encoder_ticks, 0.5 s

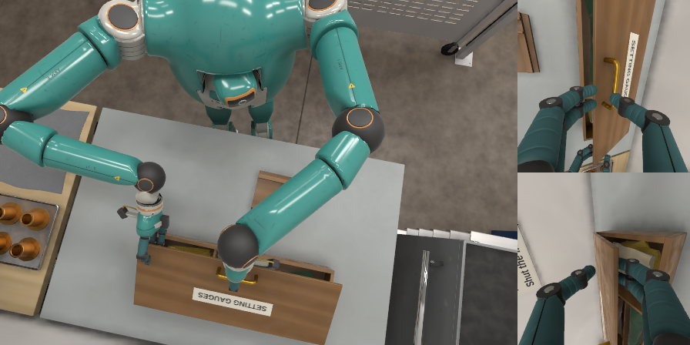R joints 99 69 -91 122 38 -77 -78, 573 -233 1014, 77 -19 -60, -58 15 -80, 23, tips 0 -21 146, 12 19 146, -12 19 146. L joints 118 33 -87 64 -81 77 42, 610 3 1079, 29 -7 -95, 92 -24 30, 17, tips 0 17 144, 12 -17 146, -12 -18 146. Torso joints 470. Base. Camera 502 54 1804, -17 1 -99, 5 100 0
3179,2834,1016,3431,2483,1176,1161,23,0,-21,146,12,19,146,-12,19,146,3388,2424,1060,2781,1132,2923,2523,17,0,17,144,12,-17,146,-12,-18,146,470,0,0,2048

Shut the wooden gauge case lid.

3153,2826,1004,3456,2413,1153,1205,20,0,-20,146,12,17,146,-12,16,146,3368,2338,1062,2605,1162,2968,2423,22,0,20,145,12,-19,147,-12,-19,147,470,0,0,2048
